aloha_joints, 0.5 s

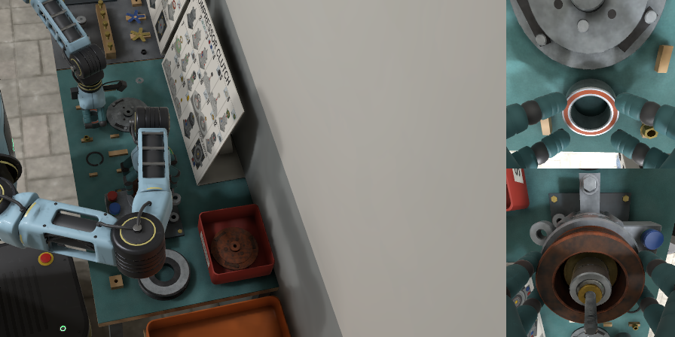R joints 98 41 -101 117 -87 83 80, 401 -112 154, 0 0 -100, -100 9 0, 83, tips 19 -50 131, 19 49 131, -19 49 131, -19 -50 131. L joints 71 62 -101 128 -115 75 -24, 338 203 17, 0 0 -100, -8 -100 0, 35, tips 18 26 111, 19 -26 110, -19 -25 111, -19 25 110. Torso joints 698. Base. Camera 135 -960 1553, 30 48 -82, 93 -35 13
[1.246, 1.083, -1.764, 2.235, -2.003, 1.302, -0.425, 0.32, 0.018, 0.026, 0.111, 0.019, -0.026, 0.110, -0.019, -0.025, 0.111, -0.019, 0.025, 0.110, 1.717, 0.723, -1.760, 2.041, -1.512, 1.440, 1.396, 0.75, 0.019, -0.050, 0.131, 0.019, 0.049, 0.131, -0.019, 0.049, 0.131, -0.019, -0.050, 0.131, 0.698, 0.000, 0.000, 0.000]

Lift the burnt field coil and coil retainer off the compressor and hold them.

[1.275, 0.916, -1.703, 2.242, -1.857, 1.429, -0.303, 0.33, 0.018, 0.026, 0.111, 0.019, -0.026, 0.111, -0.019, -0.027, 0.111, -0.019, 0.026, 0.111, 1.718, 0.724, -1.759, 2.044, -1.512, 1.441, 1.394, 0.58, 0.019, -0.010, 0.124, 0.019, -0.007, 0.116, -0.019, -0.007, 0.116, -0.019, 0.007, 0.115, 0.698, 0.000, 0.000, 0.000]
